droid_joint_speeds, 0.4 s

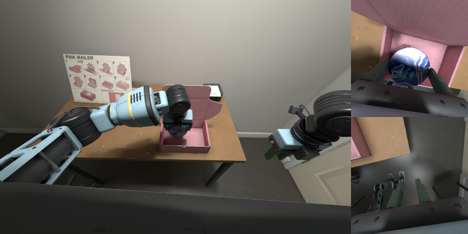R joints 93 74 -72 135 87 -94 58, 339 -311 983, 0 0 -100, 5 -100 0, 30. L joints 86 14 -76 95 58 -97 77, 485 14 906, 17 0 -99, 3 -100 1, 93. Torso joints 460. Base. Camera 157 5 1372, 64 4 -76, 6 -100 0

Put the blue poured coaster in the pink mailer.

[0.00, 0.00, 0.00, 0.00, 0.00, 0.00, 0.00, 0.72, -0.25, -0.22, -0.18, -0.42, -0.29, 0.34, -0.07, 0.24, -0.001, 0.000, 0.000, 0.000]
